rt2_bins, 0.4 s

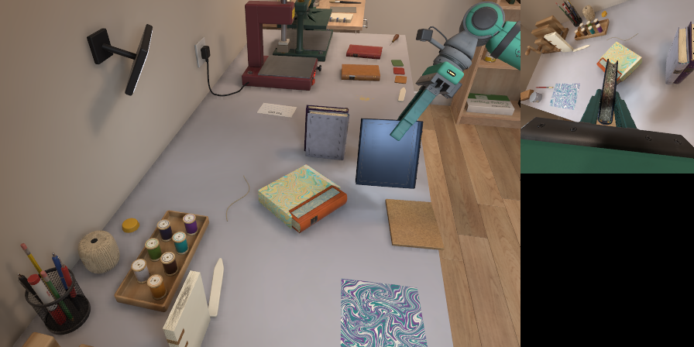R 681 -58 194, 4 65 -76, 68 -58 -46, 28. Camera 214 560 658, 68 -38 -62, -51 -86 -4

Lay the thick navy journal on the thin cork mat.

0 79 120 92 165 169 132 255
